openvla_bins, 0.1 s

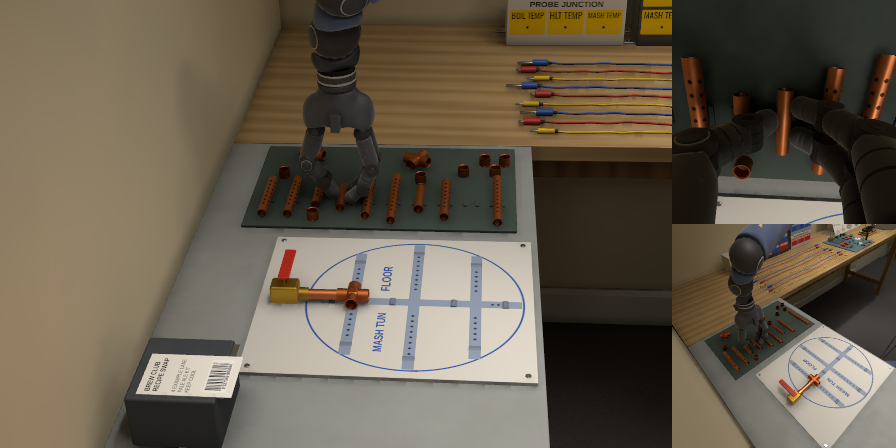R 10 -59 1801, 5 85 52, 99 2 -12, 10, tips 0 -17 177, 15 15 178, -15 16 178. Base. Camera 913, -5 -85 -52

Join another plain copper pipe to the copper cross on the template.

128 130 126 128 128 128 11 128 128 128 128 128 128 128 128 128 128 128 128
